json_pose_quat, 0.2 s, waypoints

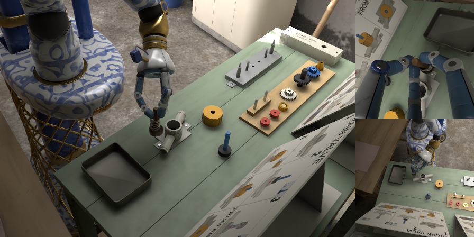R 455 78 133, 66 -43 -61, -72 -12 -69, 8, tips 0 -9 146, 16 8 147, -9 4 147. Camera 937 -275 717, -53 46 -71, 63 78 3
{"arm": {"position": [0.455, 0.078, 0.133], "rotation": [0.105, -0.615, 0.655, -0.427], "gripper": 0.008, "thumb": [0.000, -0.009, 0.146], "index": [0.016, 0.008, 0.147], "middle": [-0.009, 0.004, 0.147]}}

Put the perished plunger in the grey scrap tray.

{"arm": {"position": [0.461, 0.023, 0.133], "rotation": [0.068, -0.566, 0.704, -0.423], "gripper": 0.000, "thumb": [0.000, -0.008, 0.145], "index": [0.010, 0.005, 0.145], "middle": [-0.003, 0.004, 0.145]}}
